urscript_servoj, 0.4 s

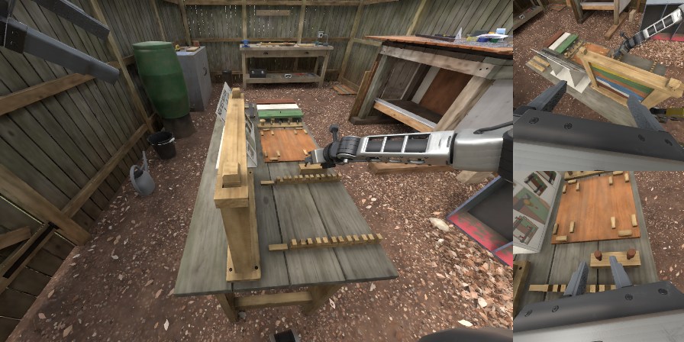R joints 89 56 -117 85 -132 27 60, 614 -348 97, 72 3 -70, 4 -100 0, 40. L joints 80 38 -24 103 -89 98 -21, 460 141 484, 43 -66 -61, -90 -28 -33, 110. Torso joints 393. Base. Head -11 41. Camera 122 -17 514, 74 -15 -66, -20 -98 0
servoj([1.5582, 0.9791, -2.0417, 1.4831, -2.3043, 0.4653, 1.0442]) # right
rq_move(163) # right
servoj([1.3918, 0.6584, -0.4171, 1.8003, -1.5578, 1.7109, -0.3714]) # left
rq_move(0) # left
set_torso([0.393])
set_base([0.000, 0.000, 0.0000])
set_head([-0.2002, 0.7208])

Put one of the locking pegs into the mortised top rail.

servoj([1.5185, 0.9181, -2.0377, 1.3879, -2.2839, 0.4251, 1.0335]) # right
set_base([0.000, 0.000, -0.0005])
